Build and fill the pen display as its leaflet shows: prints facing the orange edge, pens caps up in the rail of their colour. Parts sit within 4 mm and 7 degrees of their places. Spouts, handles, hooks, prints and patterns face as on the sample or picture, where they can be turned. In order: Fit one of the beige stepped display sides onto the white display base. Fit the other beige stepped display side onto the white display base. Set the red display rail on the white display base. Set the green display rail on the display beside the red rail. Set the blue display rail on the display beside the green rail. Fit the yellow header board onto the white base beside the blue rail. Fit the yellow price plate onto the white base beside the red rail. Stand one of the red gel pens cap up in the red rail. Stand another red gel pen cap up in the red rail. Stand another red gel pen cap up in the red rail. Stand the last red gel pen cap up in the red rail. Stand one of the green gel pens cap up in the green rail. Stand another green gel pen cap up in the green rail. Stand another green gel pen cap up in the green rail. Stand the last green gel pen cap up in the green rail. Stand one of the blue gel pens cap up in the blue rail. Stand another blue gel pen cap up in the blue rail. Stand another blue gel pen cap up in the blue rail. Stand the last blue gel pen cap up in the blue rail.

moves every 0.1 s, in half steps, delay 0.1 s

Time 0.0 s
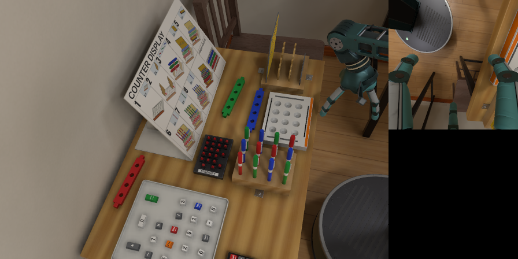C555 R594728420500600500423500564148t500416653i573542653m427542653e622644388

hold
R499496508t500506500i495497500m505497500
R500492522502496500500t500512500i490494500m510494500
R499484546506494503500t500511500i490494500m510494500
R497476568510490505500t500509500i491495500m509495500
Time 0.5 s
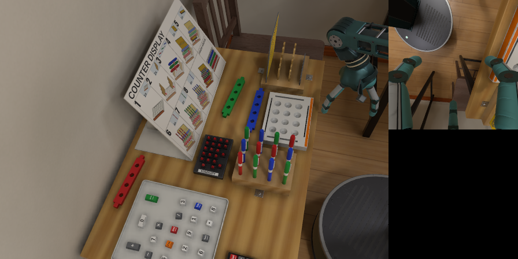C555 R594727423500600501422499563134t500425653i565538653m435538653e622644389

R493468586512488505500t500506500i491495500m509495500
R488462591512486503500t500505500i491495500m509495500
R476458590513484505500t500505500i491495500m509495500
R461456584515482506500t500507500i491495500m509495500
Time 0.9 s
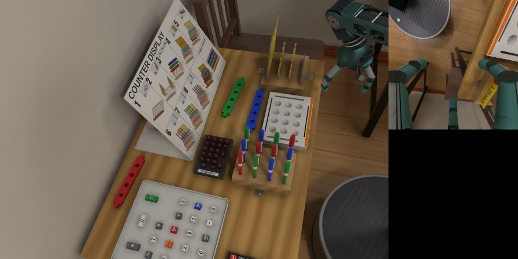C555 R592720440496600508417492555111t500433653i554531653m446531653e619642395

R444454570517482506500t500508500i490494500m510494500
R428452555517482506500t500508500i490494500m510494500
R416454535515482506500t500508500i490494500m510494500
R408458518513484505500t500508500i490494500m510494500
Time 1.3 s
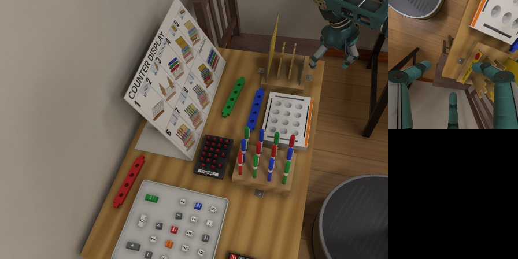C555 R580711455490598519411482543087t500443653i543525653m457525653e613638402

R407464506512486505500t500508500i489494500m511494500
R412466499512486505500t500509500i489494500m511494500
R428474496510490505500t500512500i489493500m511493500
R448480496508492505500t500512500i489493500m511493500
